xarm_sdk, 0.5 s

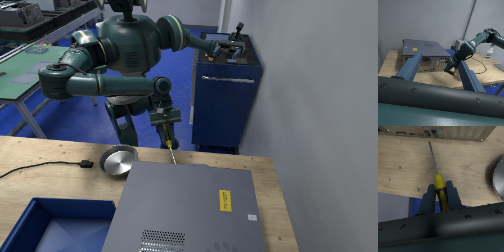R 493 -135 1020, 39 -16 -90, -44 -90 -3, 22. L 427 209 1248, 43 -90 3, -90 -43 -4, 72. Camera 927 -429 1576, -54 50 -68, 65 76 4
right.set_servo_cartesian([493.3, -134.7, 1019.8, -178.1, -25.2, -26.7])
right.set_gripper_position(169)
left.set_servo_cartesian([427.3, 208.9, 1247.8, -53.5, -87.0, 169.0])
left.set_gripper_position(557)

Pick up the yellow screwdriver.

right.set_servo_cartesian([464.7, -128.1, 1035.2, -179.4, -17.7, -55.2])
right.set_gripper_position(2)
left.set_servo_cartesian([422.9, 108.4, 1155.5, 73.1, -60.6, 50.5])
left.set_gripper_position(511)
